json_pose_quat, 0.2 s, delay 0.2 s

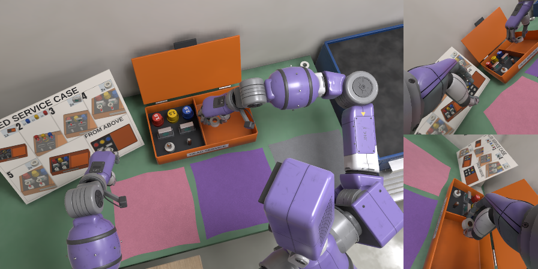R 560 -86 112, 7 -7 -99, 71 71 0, 24, tips 15 26 124, 24 65 125, 6 65 125, -10 43 56. L 590 258 202, 13 -11 -98, -75 64 -17, 37, tips 15 -20 124, 21 -73 126, 4 -73 125, -12 -73 121. Base. Camera 114 297 1300, 33 -25 -91, -64 -77 -3
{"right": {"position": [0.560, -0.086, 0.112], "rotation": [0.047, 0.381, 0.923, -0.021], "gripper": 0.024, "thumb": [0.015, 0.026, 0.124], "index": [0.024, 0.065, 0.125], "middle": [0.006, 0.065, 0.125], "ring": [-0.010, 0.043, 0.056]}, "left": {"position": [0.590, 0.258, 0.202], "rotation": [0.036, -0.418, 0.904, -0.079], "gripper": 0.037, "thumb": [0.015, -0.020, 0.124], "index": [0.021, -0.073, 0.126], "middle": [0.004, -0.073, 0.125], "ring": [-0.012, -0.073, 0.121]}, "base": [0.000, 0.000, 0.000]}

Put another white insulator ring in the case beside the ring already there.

{"right": {"position": [0.573, -0.020, 0.104], "rotation": [0.047, 0.385, 0.922, -0.020], "gripper": 0.010, "thumb": [0.015, 0.039, 0.120], "index": [0.023, 0.061, 0.124], "middle": [0.006, 0.058, 0.122], "ring": [-0.010, 0.042, 0.056]}, "left": {"position": [0.590, 0.258, 0.203], "rotation": [0.035, -0.418, 0.904, -0.080]}}
